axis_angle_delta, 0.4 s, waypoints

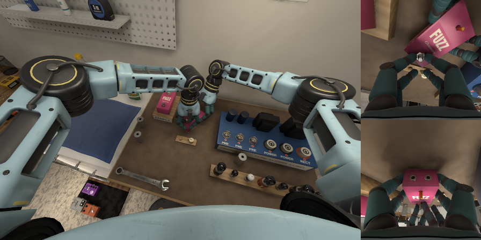R 503 -123 31, -29 35 -89, -77 -63 0, 54, tips 19 -35 131, 19 35 131, -19 35 131, -19 -36 131. L 438 -65 58, -8 1 -100, -1 -100 -1, 13, tips 19 14 131, 19 -15 131, -19 -14 131, -19 13 131. Base. Camera 125 -7 551, 56 -5 -83, -9 -100 0

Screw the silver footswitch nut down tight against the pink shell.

right position: 0.0 0.0 -0.1; rotation: 0.17 0.12 0.98 0.1; gripper: 3.9; thumb: 0.0 1.4 -0.2; index: 0.0 -2.4 -0.6; middle: 0.0 -2.4 -0.6; ring: 0.0 2.3 -0.5
left position: 1.0 1.6 -0.3; rotation: 0.00 0.01 -1.00 62.5; gripper: 0.0; thumb: 0.0 -0.1 0.0; index: 0.0 0.4 -0.1; middle: 0.0 0.0 0.0; ring: 0.0 0.0 0.0
base: 0.0 0.0 0.0
